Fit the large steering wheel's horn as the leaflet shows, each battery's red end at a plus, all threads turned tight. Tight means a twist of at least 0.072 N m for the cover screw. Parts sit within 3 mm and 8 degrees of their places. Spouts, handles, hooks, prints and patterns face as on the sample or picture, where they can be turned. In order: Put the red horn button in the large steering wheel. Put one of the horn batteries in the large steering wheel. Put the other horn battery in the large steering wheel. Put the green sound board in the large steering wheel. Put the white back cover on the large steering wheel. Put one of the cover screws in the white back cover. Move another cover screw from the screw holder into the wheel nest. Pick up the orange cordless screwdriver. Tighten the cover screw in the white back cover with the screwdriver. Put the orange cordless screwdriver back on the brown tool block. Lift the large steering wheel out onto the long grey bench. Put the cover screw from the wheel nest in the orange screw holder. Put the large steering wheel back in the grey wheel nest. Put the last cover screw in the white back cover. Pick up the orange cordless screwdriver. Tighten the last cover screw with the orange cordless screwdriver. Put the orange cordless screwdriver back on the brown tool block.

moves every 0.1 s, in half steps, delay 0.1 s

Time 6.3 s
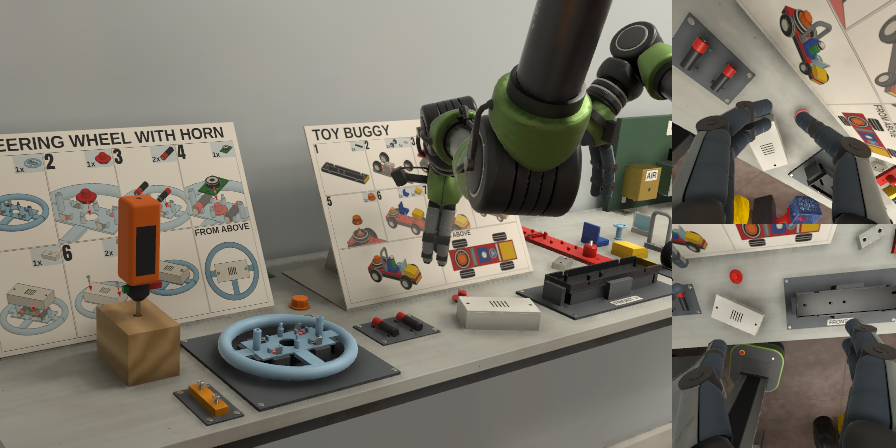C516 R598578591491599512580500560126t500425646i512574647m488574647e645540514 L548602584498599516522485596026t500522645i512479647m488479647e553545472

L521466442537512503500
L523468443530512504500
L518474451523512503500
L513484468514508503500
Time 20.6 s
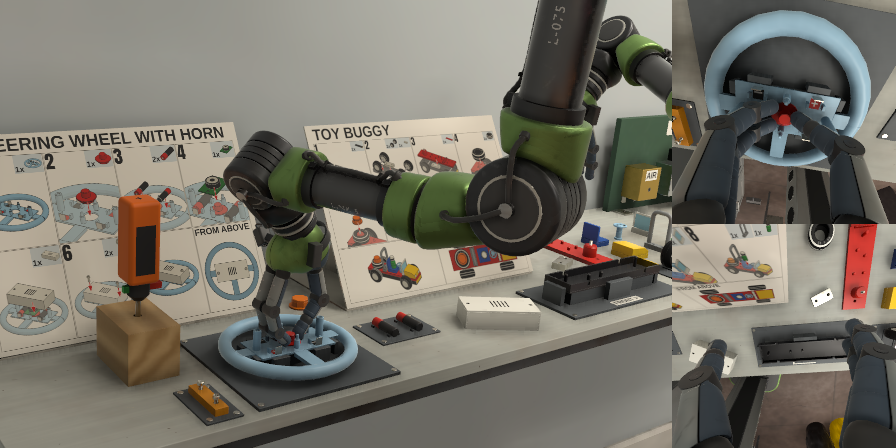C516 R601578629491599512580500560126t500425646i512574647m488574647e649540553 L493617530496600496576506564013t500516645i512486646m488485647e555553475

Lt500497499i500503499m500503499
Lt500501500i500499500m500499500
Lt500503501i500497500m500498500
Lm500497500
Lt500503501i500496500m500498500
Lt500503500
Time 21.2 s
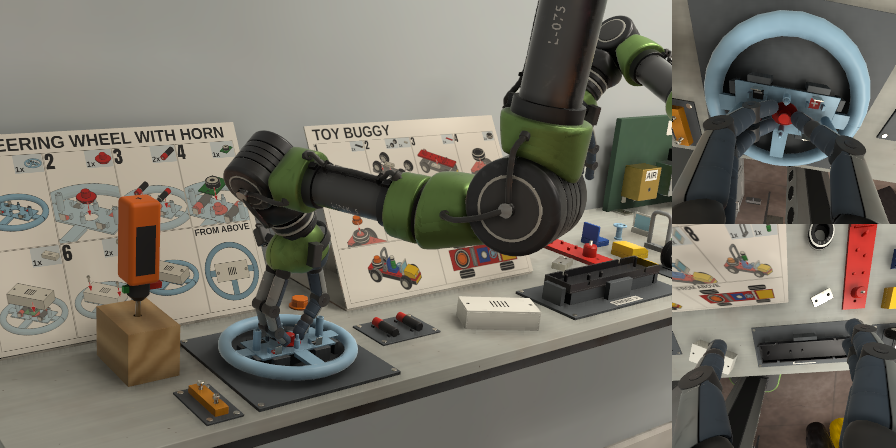C516 R601578629491599512580500560126t500425646i512574647m488574647e649540553 L494617530496600496576506564016t500517645i512485646m488483647e555553475

Lt500503500
Li500496501
L500488497
L501472499
L503450500t500499500i500497501
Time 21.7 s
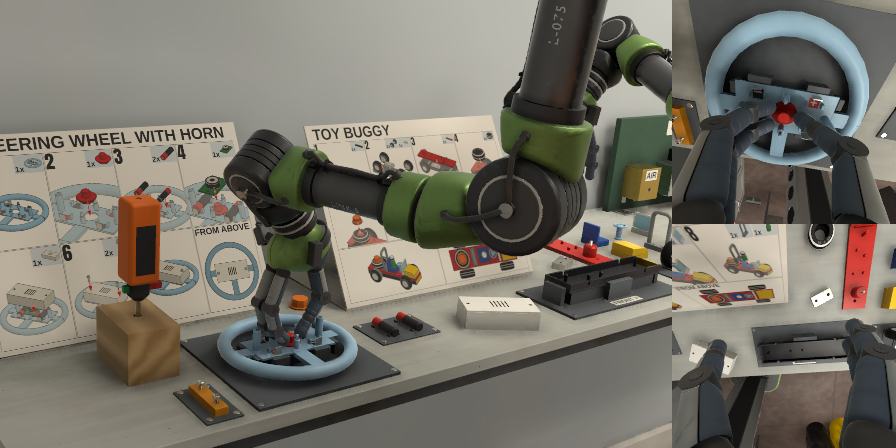C516 R601578629491599512580500560126t500425646i512574647m488574647e649540553 L493616530496600496577506564020t500520645i512482646m488483647e555553475

L508436503t500501500m500498500
L523430514501500499500
L541436527501502499500
L565450545503506497500
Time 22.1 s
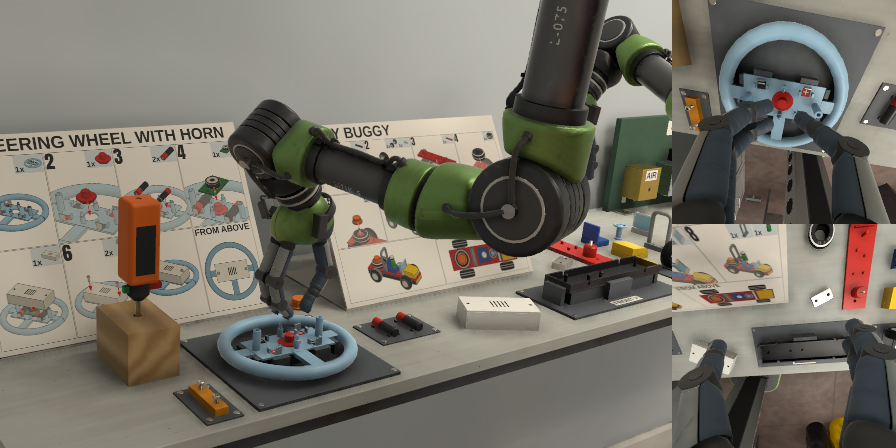C516 R601578629491599512580500560126t500425646i512574647m488574647e649540553 L495606532496600496576506564023t500520645i512480647m488481647e556553475

L585466557503508497500
L599480568504508496500
L606492572504508496500
L606504572504508496500
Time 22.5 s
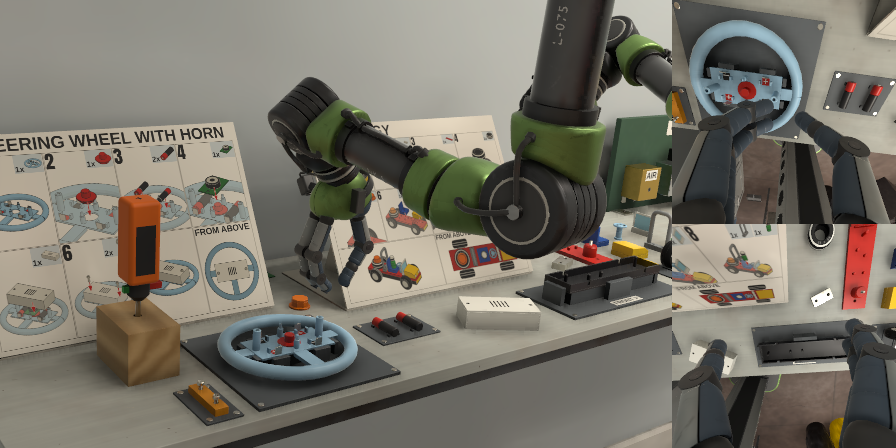C516 R601578629491599512580500560126t500425646i512574647m488574647e649540553 L509601542497600498579504561023t500521645i512480647m488481647e559553473

L600516570504508496500
L583528558504506496500
L565538545504506496500
L542544528
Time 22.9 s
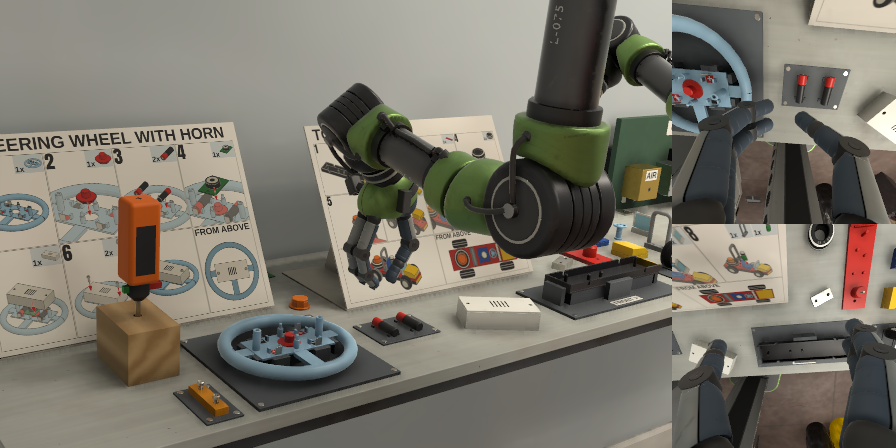C516 R601578629491599512580500560126t500425646i512574647m488574647e649540553 L525604553499600499582502557023t500521645i512480647m488481647e560553472

L524542516
L508530506
hold
hold
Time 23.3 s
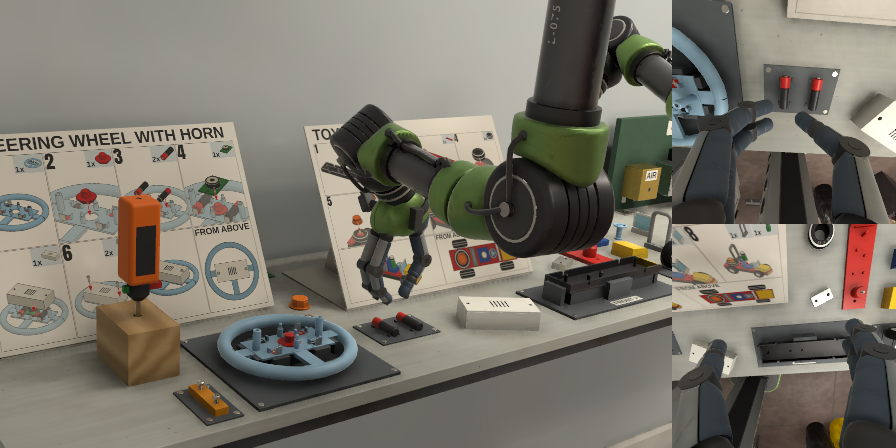C516 R601578629491599512580500560126t500425646i512574647m488574647e649540553 L529610556500600500583500556023t500521645i512480647m488481647e560553472

L501500499
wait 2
L500510497
L501522496
L501536496
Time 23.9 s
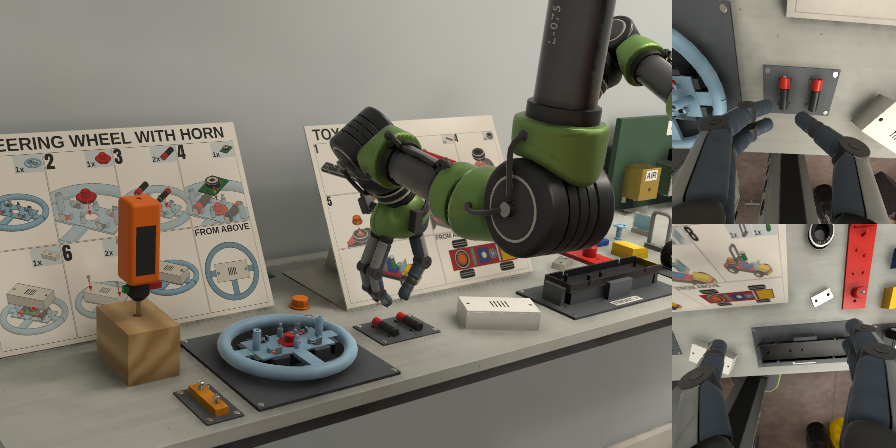C516 R601578629491599512580500560126t500425646i512574647m488574647e649540553 L529611556500600500583500556023t500521645i512480647m488481647e560553472

L501544496
L501544496
L501540496
L500532497
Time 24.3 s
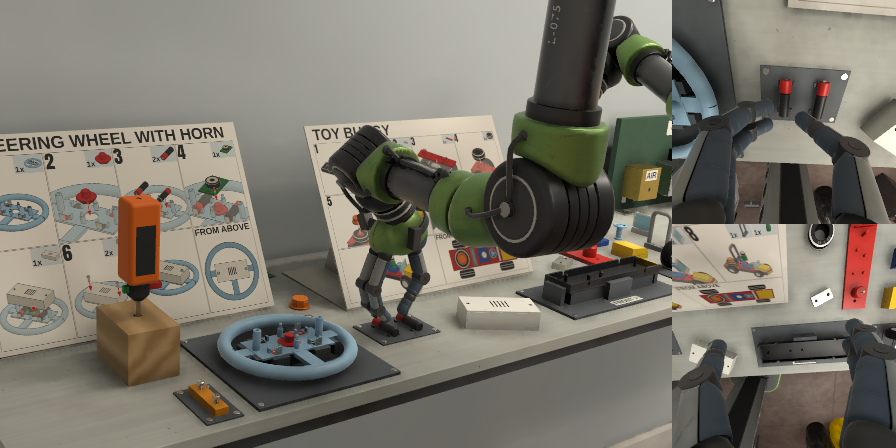C516 R601578629491599512580500560126t500425646i512574647m488574647e649540553 L529618556500600500583500556023t500521645i512480647m488481647e560553472

L501522499500500500500
L501514499
hold
hold
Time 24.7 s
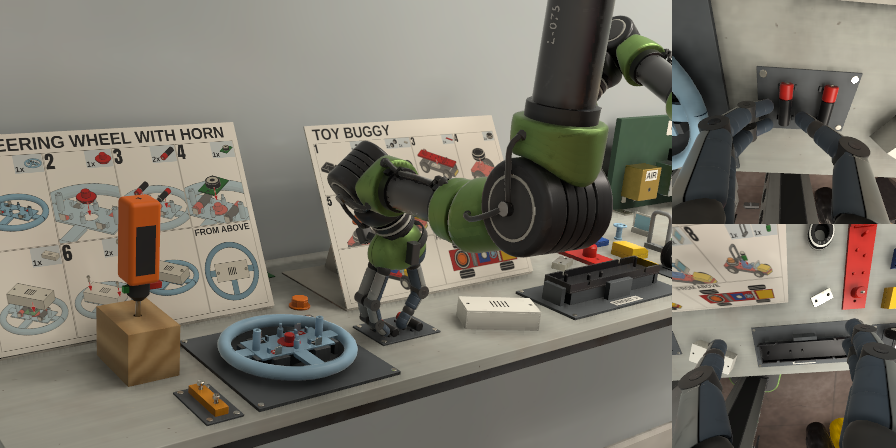C516 R601578629491599512580500560126t500425646i512574647m488574647e649540553 L529622555500600500583500556023t500521645i512480647m488481647e560553473

hold
hold
L500502497
L500508497
L501512499
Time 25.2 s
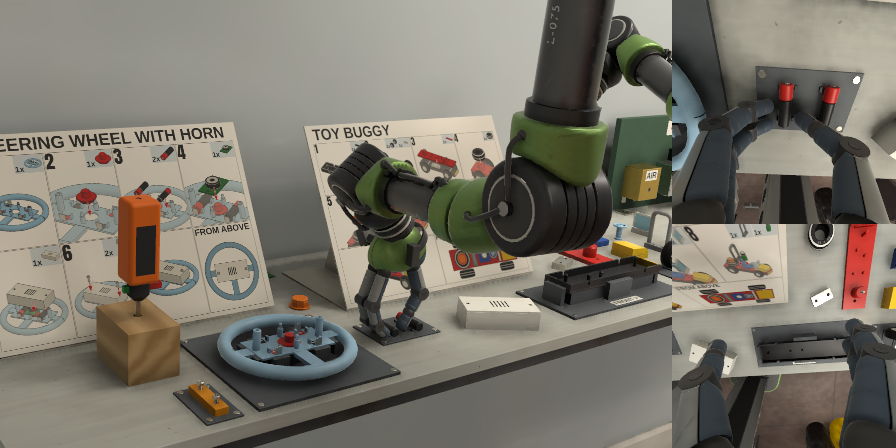C516 R601578629491599512580500560126t500425646i512574647m488574647e649540553 L529623555500600500583500556023t500521645i512480647m488481647e560553473

L501514499t500496500i500505500m500504500
L501512499
Lt500496500
L500510497t500496500i500505500m500505500
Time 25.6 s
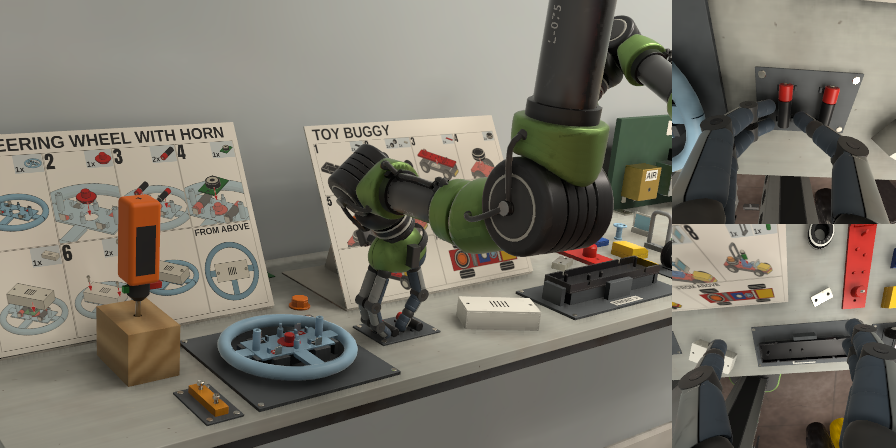C516 R602578629491599512580500560126t500425646i512574647m488574647e649540553 L529623556500600501583500556019t500519645i512483647m488483646e560553473

Lt500496500i500505500
Lt500496500m500504500
Lt500496500i500505500m500499500
Lt500496500i500500501m500499500
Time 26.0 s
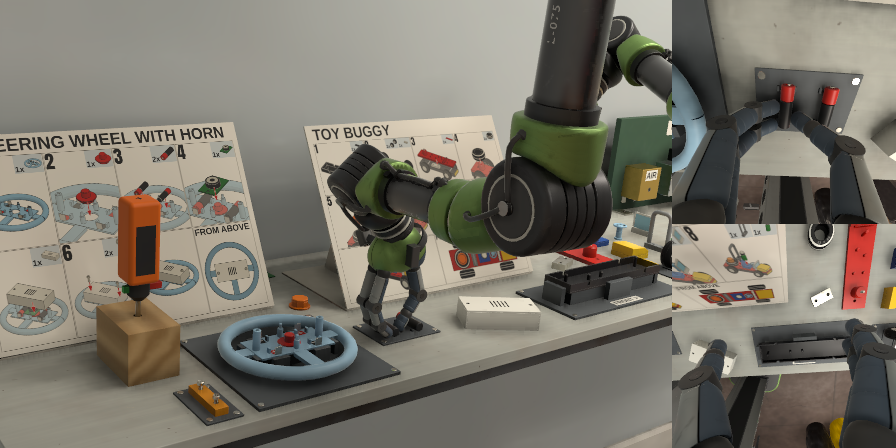C516 R601578629491599512580500560126t500425646i512574647m488574647e649540553 L529623556500600501583500556012t500516645i512487646m488486646e560553473

Lt500498499i500502499m500502499
Lt500495498i500504498m500506498
Li500505498
Lt500494498i500506498m500505499
L501510496
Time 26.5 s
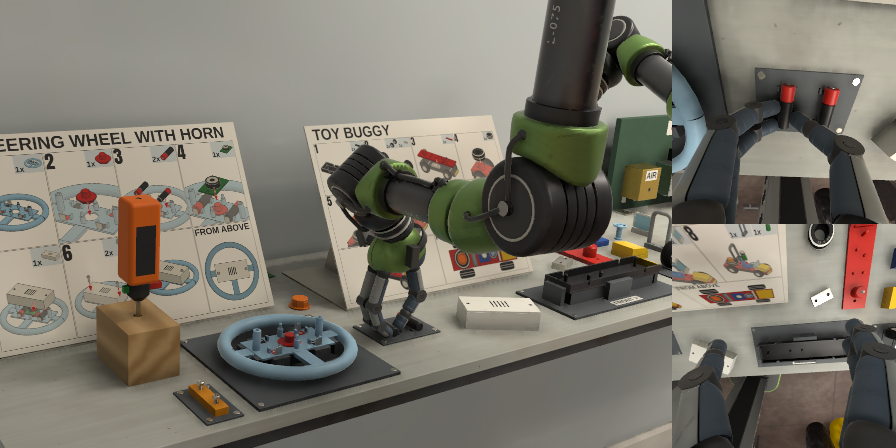C516 R601578629491599512580500560126t500425646i512574647m488574647e649540553 L529623556500600501583500556010t500514644i512488646m488487646e560553473

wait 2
L501504496t500498499i500503499m500502499
L501498496t500501500i500501500m500501500
L500494497499508499500t500502500i500498500m500498500
L501492499500512500500t500503500i500497500m500497500
L500492500500512500500t500503500i500496500m500496500
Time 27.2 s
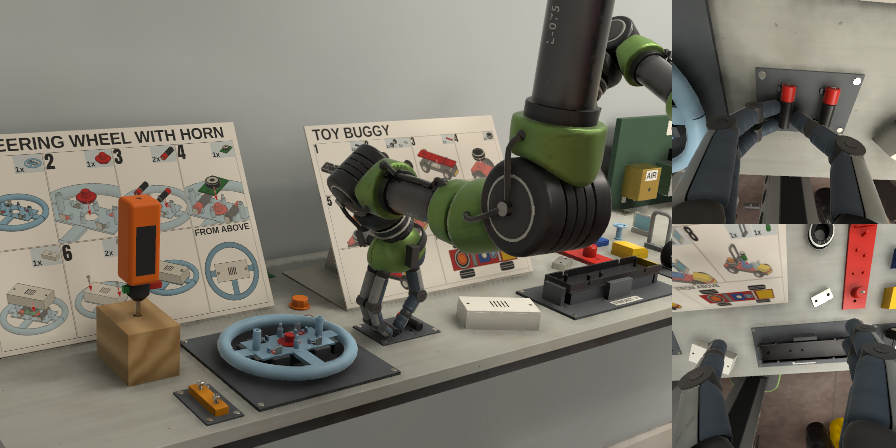C516 R601579629491599512580500560126t500425646i512574647m488574647e649540553 L529623555500600500583500556012t500516644i512488646m488487646e560553473

L501494499i500496500m500496500
Lt500502501i500496501
Lm500497501
Lt500502501i500497501
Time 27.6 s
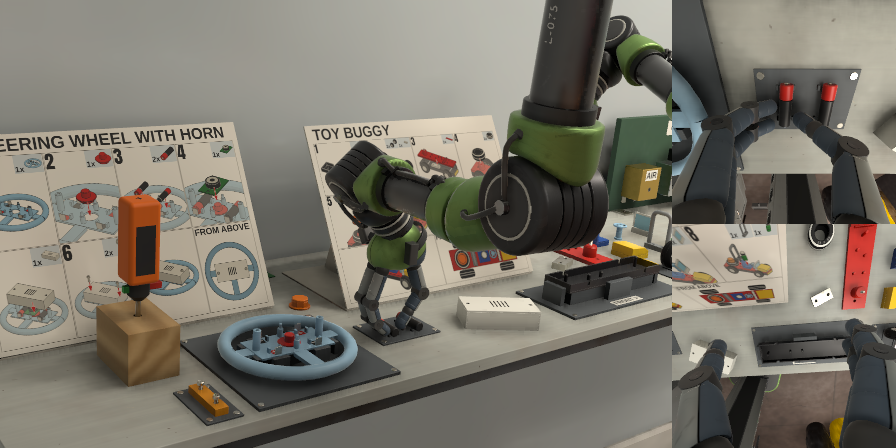C516 R601578629491599512580500560126t500425646i512574647m488574647e649540553 L529622556500600500586500551018t500519644i512484646m488483646e559553474

Li500498500
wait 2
L501502499
L501506499
L501512499
L501514499
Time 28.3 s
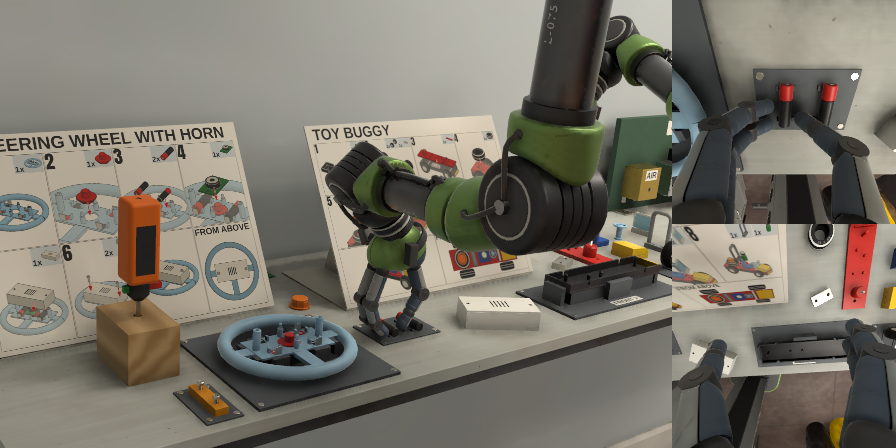C516 R601578629491599512580500560126t500425646i512574647m488574647e649540553 L529623556500600500586500551022t500520646i512481647m488481647e559553474

L501512499t500495500i500505500m500505500
hold
hold
Lt500495500i500505500m500505500
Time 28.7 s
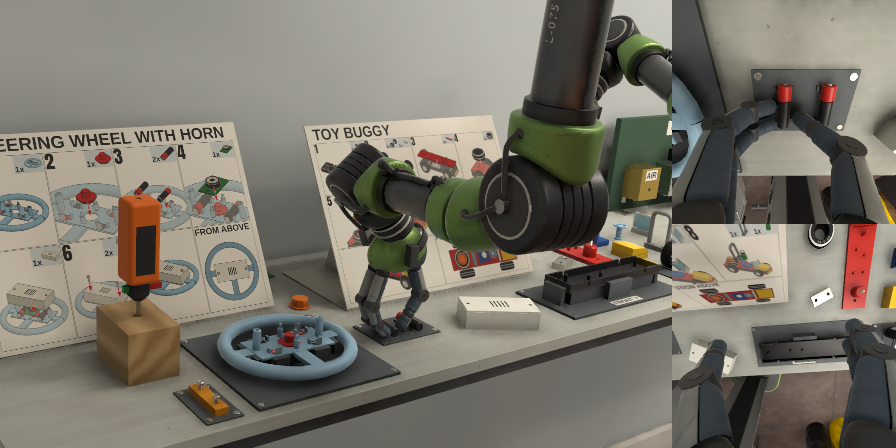C516 R602578629491599512580500560126t500425646i512574647m488574647e649540553 L530623556500600500586500551017t500518645i512484646m488484646e559553474

Li500505500m500505500
Lt500496500m500499500
L499510496t500499500i500501500m500501500
Lt500496499i500503499m500503499
